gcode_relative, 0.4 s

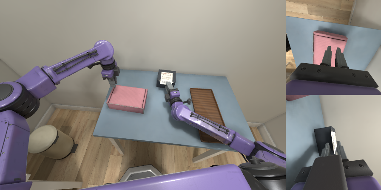R 589 -235 77, 99 3 -10, 10 0 100, 25. L 595 91 140, 0 0 -100, 96 -29 0, 17. Base. Head -8 53. Camera 124 -10 634, 60 -8 -80, -14 -99 0

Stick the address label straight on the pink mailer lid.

T1 G91 G1 X7.7 Y0.3 Z-1.0
